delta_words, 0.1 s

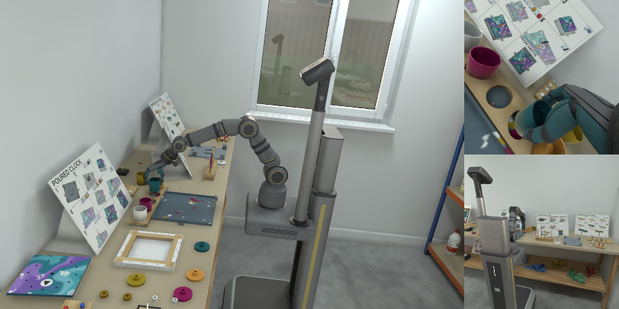R -289 732 1555, 0 100 0, -99 0 -10, 45, tips 13 9 105, 17 67 105, 3 67 105. Base. Camera 1625, 3 34 94, 100 -9 0

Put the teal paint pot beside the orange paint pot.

R down 11 near 2 tipaway 0 close 14t501522496i499487498m500491498
